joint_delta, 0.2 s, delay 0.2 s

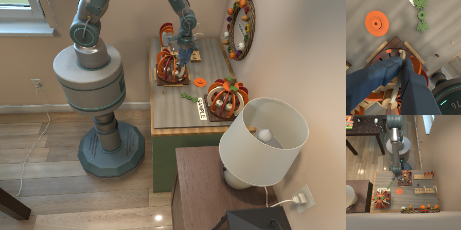R joints 0 27 118 -1 35 -120, 501 -2 987, 0 -1 -100, -86 -51 1, 5. Torso joints 254. Base. Camera 321 -987 1755, 10 63 -77, 99 -8 6

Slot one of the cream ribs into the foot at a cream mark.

R499510500500491501495 B500500500
